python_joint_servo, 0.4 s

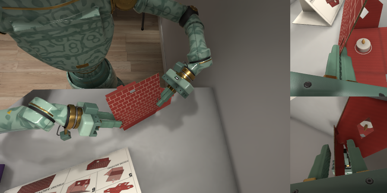R joints 87 26 -72 106 -117 56 -54, 523 76 120, 21 80 -57, -84 -16 -52, 30. L joints 34 67 -16 114 131 -66 -54, 507 245 103, 35 -81 -47, -90 -16 -39, 1. Torso joints 224. Base. Camera 664 85 632, -34 21 -92, 36 93 8
right.servo_j([1.515, 0.462, -1.265, 1.852, -2.046, 0.982, -0.936])
right.gripper.move(0.030)
left.servo_j([0.591, 1.164, -0.273, 1.987, 2.280, -1.144, -0.946])
left.gripper.move(0.001)
torso.move(0.224)
base.move(0.000, 0.000, 0.000)

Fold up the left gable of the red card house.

right.servo_j([1.512, 0.469, -1.268, 1.865, -2.066, 0.971, -0.930])
right.gripper.move(0.020)
left.servo_j([0.434, 1.157, -0.158, 2.058, 2.177, -1.020, -1.109])
left.gripper.move(0.000)
